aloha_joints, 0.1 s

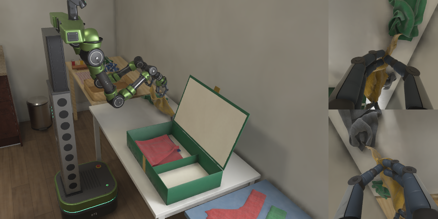R joints -11 18 106 -15 -78 -161, 632 -145 223, 14 0 -99, -97 17 -14, 0, tips 0 -9 145, 12 7 147, -12 7 143. L joints -19 19 104 -18 -78 -158, 623 79 221, 14 -1 -99, 98 12 14, 0, tips 0 10 145, 12 -5 147, -12 -4 147. Torso joints 678. Base. Camera -331 -1954 1185, 42 77 -47, 89 -46 5
[-0.328, 0.328, 1.823, -0.318, -1.367, -2.753, 0.00, 0.000, 0.010, 0.145, 0.012, -0.005, 0.147, -0.012, -0.004, 0.147, -0.192, 0.314, 1.851, -0.256, -1.361, -2.816, 0.00, 0.000, -0.009, 0.145, 0.012, 0.007, 0.147, -0.012, 0.007, 0.143, 0.678, 0.000, 0.000, 0.000]

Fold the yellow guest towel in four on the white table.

[-0.342, 0.306, 1.975, -0.353, -1.450, -2.757, 0.00, 0.000, -0.019, 0.127, 0.012, 0.020, 0.133, -0.012, 0.020, 0.133, -0.217, 0.291, 2.004, -0.293, -1.445, -2.813, 0.00, 0.000, 0.021, 0.126, 0.012, -0.019, 0.134, -0.012, -0.006, 0.136, 0.678, 0.000, 0.000, 0.000]
